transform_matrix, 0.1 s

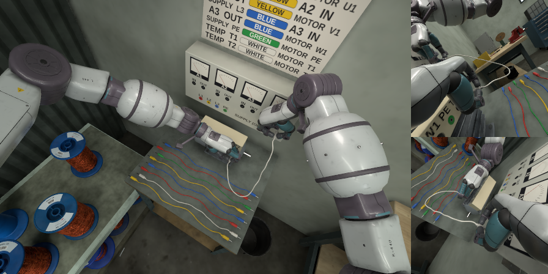R 820 -189 289, 14 -42 -90, 6 91 -41, 0, tips 25 44 133, 27 70 135, 9 55 79. L 730 -85 135, 10 -57 -81, -3 82 -58, 0, tips 24 -45 133, 27 -71 135, 9 -55 79. Base. Camera 336 -116 879, 49 20 -85, 49 -87 8
right matrix: -0.989 0.057 0.138 0.820 -0.005 0.909 -0.416 -0.189 -0.149 -0.412 -0.899 0.289; gripper: 0.000; thumb: 0.025 0.044 0.133; index: 0.027 0.070 0.135; middle: 0.009 0.055 0.079
left matrix: -0.995 -0.027 0.099 0.730 -0.079 0.817 -0.572 -0.085 -0.065 -0.577 -0.814 0.135; gripper: 0.000; thumb: 0.024 -0.045 0.133; index: 0.027 -0.071 0.135; middle: 0.009 -0.055 0.079
base: 0.000 0.000 0.000

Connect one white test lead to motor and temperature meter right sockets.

right matrix: -0.989 0.057 0.138 0.822 -0.005 0.909 -0.416 -0.189 -0.149 -0.412 -0.899 0.289; thumb: 0.026 0.048 0.131; index: 0.028 0.065 0.132; middle: 0.009 0.056 0.078
left matrix: -0.995 -0.028 0.099 0.732 -0.080 0.817 -0.572 -0.085 -0.065 -0.577 -0.814 0.135; thumb: 0.025 -0.049 0.131; index: 0.028 -0.066 0.133
